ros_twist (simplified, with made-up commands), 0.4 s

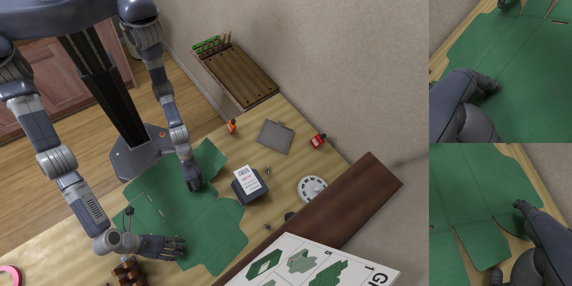R 681 -64 7, 4 6 -100, 58 81 7, 96, tips 17 21 106, 27 143 96, 4 153 102, -18 145 97, -38 123 85. L 507 148 13, 3 0 -100, -99 13 -3, 96, tips 14 15 122, 21 -100 126, 3 -108 123, -12 -104 122, -28 -102 104. Base. Camera 755 64 953, -34 27 -90, 49 87 7

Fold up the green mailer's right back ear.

right_twist: {linear: {x: -0.015, y: 0.073, z: 0.042}, angular: {x: 0.11, y: -0.07, z: 0.00}}
right_gripper: {position: 0.096}
right_thumb: {thumb_x: 0.000, thumb_y: 0.000, thumb_z: 0.000}
right_index: {index_x: 0.000, index_y: 0.000, index_z: 0.000}
right_middle: {middle_x: 0.000, middle_y: 0.000, middle_z: 0.000}
right_ring: {ring_x: 0.000, ring_y: 0.000, ring_z: 0.000}
right_little: {little_x: 0.000, little_y: 0.000, little_z: 0.000}
left_twist: {linear: {x: 0.000, y: 0.000, z: 0.000}, angular: {x: 0.00, y: 0.00, z: 0.00}}
left_gripper: {position: 0.089}
left_thumb: {thumb_x: 0.000, thumb_y: -0.010, thumb_z: 0.001}
left_index: {index_x: -0.001, index_y: 0.006, index_z: 0.001}
left_middle: {middle_x: 0.000, middle_y: 0.002, middle_z: 0.000}
left_ring: {ring_x: 0.000, ring_y: 0.000, ring_z: 0.000}
left_little: {little_x: 0.000, little_y: 0.000, little_z: 0.000}
cmd_vel: {linear: {x: 0.000, y: 0.000}, angular: {z: -0.002}}
